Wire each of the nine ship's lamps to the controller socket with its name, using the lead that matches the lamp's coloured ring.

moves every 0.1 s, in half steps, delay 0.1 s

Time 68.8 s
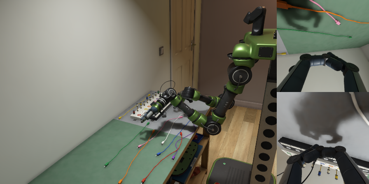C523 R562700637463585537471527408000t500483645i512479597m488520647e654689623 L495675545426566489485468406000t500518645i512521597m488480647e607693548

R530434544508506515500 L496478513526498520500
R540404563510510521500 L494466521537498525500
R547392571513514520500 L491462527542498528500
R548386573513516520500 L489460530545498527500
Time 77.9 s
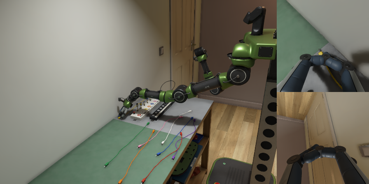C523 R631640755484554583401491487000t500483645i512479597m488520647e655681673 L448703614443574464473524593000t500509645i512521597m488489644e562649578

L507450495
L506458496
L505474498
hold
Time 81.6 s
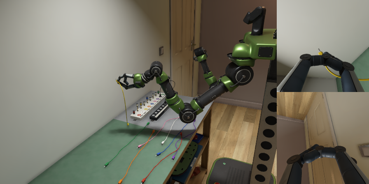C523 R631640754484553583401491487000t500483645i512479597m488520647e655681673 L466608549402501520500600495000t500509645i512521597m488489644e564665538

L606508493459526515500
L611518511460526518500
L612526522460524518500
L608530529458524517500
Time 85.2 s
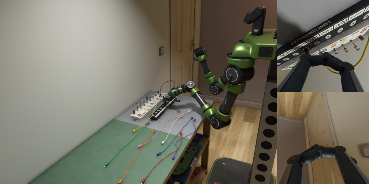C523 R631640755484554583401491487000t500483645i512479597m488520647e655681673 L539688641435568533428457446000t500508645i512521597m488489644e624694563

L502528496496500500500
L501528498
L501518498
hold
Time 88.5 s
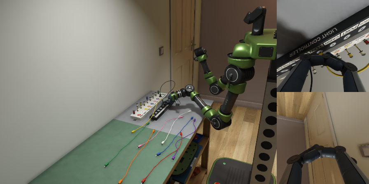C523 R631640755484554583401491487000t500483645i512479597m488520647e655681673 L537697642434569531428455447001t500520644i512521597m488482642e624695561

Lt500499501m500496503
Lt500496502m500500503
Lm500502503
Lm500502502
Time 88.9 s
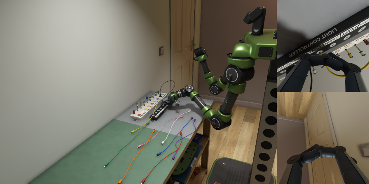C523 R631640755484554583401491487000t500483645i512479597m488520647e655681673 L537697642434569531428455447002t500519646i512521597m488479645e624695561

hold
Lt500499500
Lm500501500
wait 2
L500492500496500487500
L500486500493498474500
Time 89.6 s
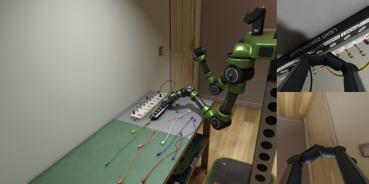C523 R631640755484554583401491487000t500483645i512479597m488520647e655681673 L537697642435570531427456448000t500517646i512521597m488480647e624695562

L497480501491498464500
L497480501489498459500
L499480502489498459500
L499480502488498461500
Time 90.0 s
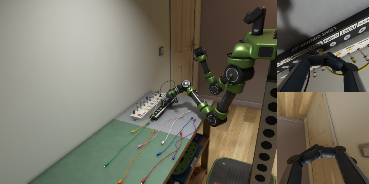C523 R631640755484554583401491487000t500483645i512479597m488520647e655681673 L537695642451584525420469449000t500517646i512521597m488480647e618691570

L499482502492500471500
L500486500
hold
hold
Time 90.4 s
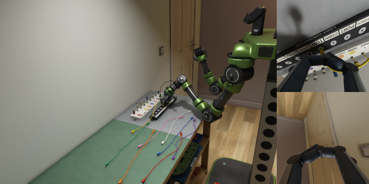C523 R631640755484554583401491487000t500483645i512479597m488520647e655681673 L537693643462590522416478450000t500517646i512521597m488480647e613688575

L501496498
hold
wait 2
Lt500489498m500514497
hold
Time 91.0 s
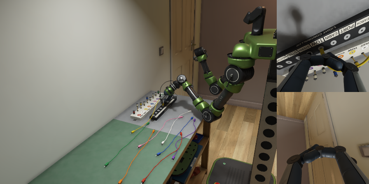C523 R631640755484554583401491487000t500483645i512479597m488520647e655681673 L537693643462590522416478450000t500517646i512521597m488481646e613688575

Lt500491499m500514497
Lt500493499m500508498
Lt500492499m500511497
Lt500490497m500514495
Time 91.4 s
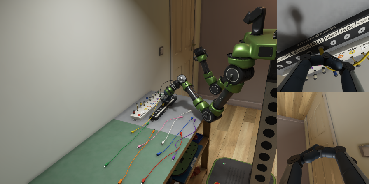C523 R631640755484554583401491487000t500483645i512479597m488520647e655681673 L538692643462590522417477450000t500508645i512521597m488492645e613688575

Lt500489496m500516494
Lt500489494m500518491
Lt500488493
Lt500489492
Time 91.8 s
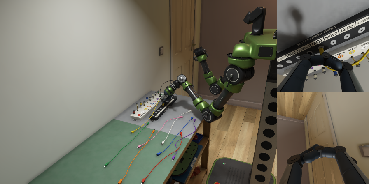C523 R631640755484554583401491487000t500483645i512479597m488520647e655681673 L538692643462590523416478450000t500506645i512521598m488492646e613688575

hold
hold
hold
hold
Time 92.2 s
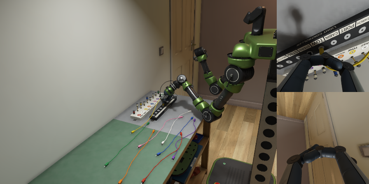C523 R631640755484554583401491487000t500483645i512479597m488520647e655681673 L538692643462590523416478450000t500506643i512521598m488492646e613688575

L500508496
L502514496
L502522496
L502526496t500499502m500509495
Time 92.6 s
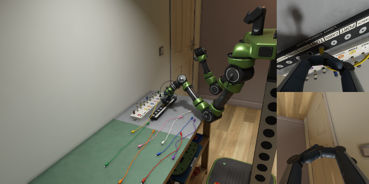C523 R632640755484553583401490487000t500483645i512479597m488520647e655681673 L538693643462590523417477450000t500507643i512521598m488493645e614689575

L499532497t500498502m500512493
L499532497t500496502m500514492
L501532498t500493500m500517491
Lt500491499
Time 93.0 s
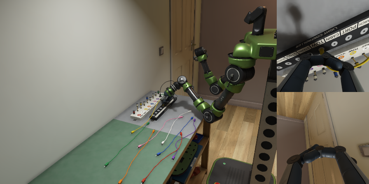C523 R632640755484553583401490487000t500483645i512479597m488520647e655681673 L538694643461589524417477449000t500509646i512521598m488493645e614689574

Lt500489497
hold
hold
L501520498
L501508498
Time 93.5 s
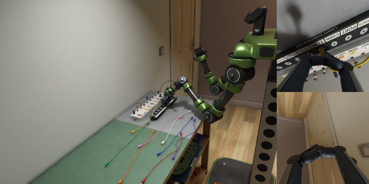C523 R632640755484553583401490487000t500483645i512479597m488520647e655681673 L538694643460589523417476449000t500509646i512521598m488493645e614689574

L501500498
L501494498
L501494498
Lt500496496m500509496
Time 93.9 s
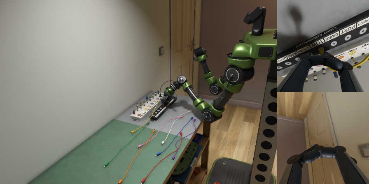C523 R631640755484554583401491487000t500483645i512479597m488520647e655681673 L537694643462590522417477450000t500508647i512521598m488492645e614689575

Lt500498495m500513493
Lt500499495m500516491
Lt500496494m500518491
L501494498t500492494m500517490
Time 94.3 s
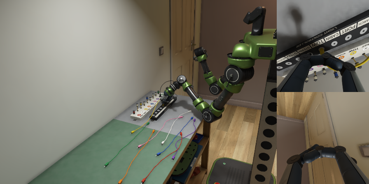C523 R631640755484554583401491487000t500483645i512479597m488520647e655681673 L538694643463590522416478450000t500510643i512521598m488494644e614689575

Lt500504497m500491499
Lt500508499m500491499
Lt500512502m500491499
Lt500507504m500487502
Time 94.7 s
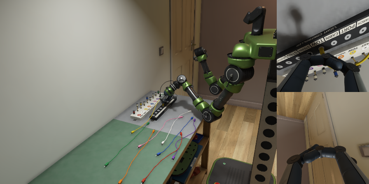C523 R631640755484553583401491487000t500483645i512479597m488520647e655681673 L538693643462590522417478450000t500517641i512521598m488487643e613688575

Lt500501504m500492503
Lm500496503
hold
hold
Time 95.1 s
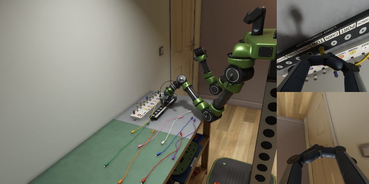C523 R631640755484554583401491487000t500483645i512479597m488520647e655681673 L538693643462590522417477450000t500518645i512521598m488480646e613688575

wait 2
L511488492
L521474486
L531450478
L537430476
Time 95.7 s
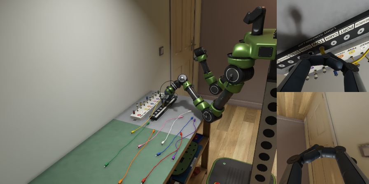C523 R631640755484554583401491487000t500483645i512479597m488520647e655681673 L540690641462590522417477450000t500518645i512521598m488480646e614689575

L537404476
L532386480
L523374485
L517380488
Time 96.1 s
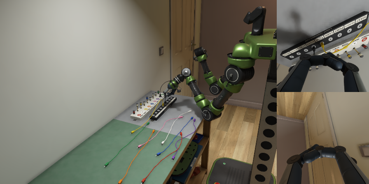C523 R631640755484553583401491487000t500483645i512479597m488520647e655681673 L545673638462590523416477450000t500518645i512521598m488480646e612686580

L511414492
L505454494
hold
hold
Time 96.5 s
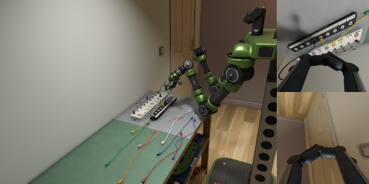C523 R631640755484554583401491487000t500483645i512479597m488520647e655681673 L547662638462590522416478450000t500518645i512521598m488480646e610682586

hold
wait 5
R501494498 L499494497
R501480498e497482501 L499482497e498482499
R501462498e497464501 L499462497e498464499
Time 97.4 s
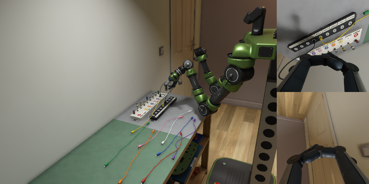C523 R631639755484554583401491487000t500483645i512479597m488520647e655681673 L546661637462590522416477450000t500518645i512521598m488480646e609681586

R502444496e496446503 L502444496e499448502
R502432496e493440505 L502434496e497440505
R502432496e493438505 L502434496e497440505
R499438497e496440503 L501440498e498442504
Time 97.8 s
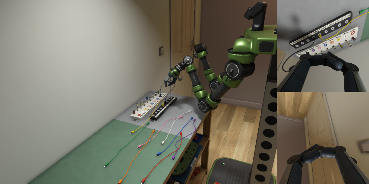C523 R631630755484554583401491487000t500483645i512479597m488520647e654671674 L546651637462590522417477450000t500518645i512521598m488480646e609672587

R499448497e501446498 L501448498e501446498
R500462496e506456492 L501462498e504456493
hold
R502490496
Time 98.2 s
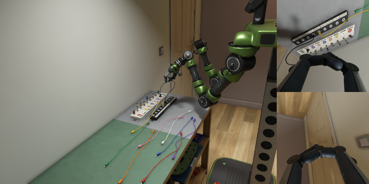C523 R631623755484554583401491487000t500483645i512479597m488520647e655664673 L546645638462590522417477450000t500518645i512521598m488480646e609665586

L500498496
hold
hold
hold
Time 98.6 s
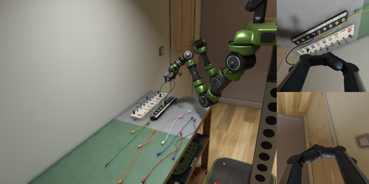C523 R631623755484554583401491487000t500483645i512479597m488520647e655664673 L546645637462590522416477450000t500518645i512521598m488480646e609665586

L494502486513492504500
L485506477528482507500
L477510466538476508500
L470514461542474510500
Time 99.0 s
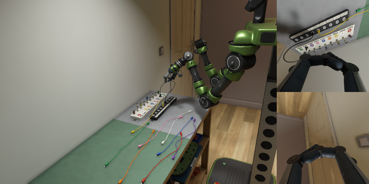C523 R631623755484554583401491487000t500483645i512479597m488520647e655664673 L544645635458586529421481441000t500518645i512521598m488480646e610667582

L470514458542474510500
L466516456542474510500
L466516456543476508500
L466516456543476508500
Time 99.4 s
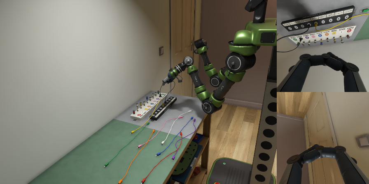C523 R631623755484554583401491487000t500483645i512479597m488520647e655664673 L538648629448575542431493428000t500518645i512521598m488480646e613672572

L467516454543476508500
L469516455543474508500
L468516457543474508500
L468516457544474506500
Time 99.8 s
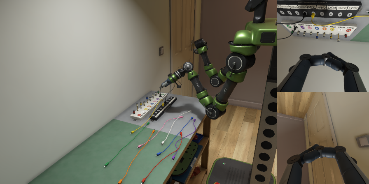C523 R631623755484554583401491487000t500483645i512479597m488520647e655664673 L532651621438559552444512418000t500518645i512521598m488480646e617676562

L468516457544476506500
L468516457544476506500
L467516459544476506500
L467516459544476506500
